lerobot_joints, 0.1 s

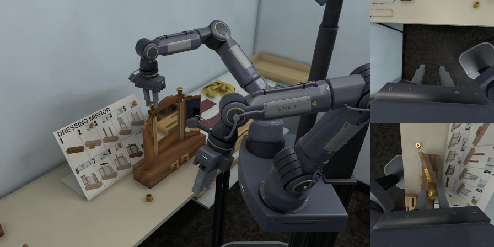R joints 20 39 53 76 -47 92 -27, 516 -190 333, -2 0 -100, 87 -50 -2, 26. L joints 12 -16 10 116 -26 61 -36, 347 321 376, 32 13 -94, -58 -76 -30, 38. Torso joints 579. Base. Camera 398 975 983, -1 -84 -54, -100 1 0
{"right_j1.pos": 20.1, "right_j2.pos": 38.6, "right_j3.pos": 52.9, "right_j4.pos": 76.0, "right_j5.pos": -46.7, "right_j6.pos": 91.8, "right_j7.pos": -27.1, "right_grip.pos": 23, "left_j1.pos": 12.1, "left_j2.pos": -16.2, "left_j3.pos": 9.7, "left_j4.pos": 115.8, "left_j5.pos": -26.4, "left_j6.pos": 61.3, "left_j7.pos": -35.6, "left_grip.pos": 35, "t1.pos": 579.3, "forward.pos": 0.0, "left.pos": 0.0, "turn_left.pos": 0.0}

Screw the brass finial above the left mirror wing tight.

{"right_j1.pos": 17.3, "right_j2.pos": 36.8, "right_j3.pos": 47.5, "right_j4.pos": 75.8, "right_j5.pos": -43.8, "right_j6.pos": 90.1, "right_j7.pos": 0.7, "right_grip.pos": 19, "left_j1.pos": 12.1, "left_j2.pos": -16.2, "left_j3.pos": 9.7, "left_j4.pos": 115.8, "left_j5.pos": -26.3, "left_j6.pos": 61.3, "left_j7.pos": -35.7, "left_grip.pos": 35, "t1.pos": 578.9, "forward.pos": 0.0, "left.pos": 0.0, "turn_left.pos": 0.0}
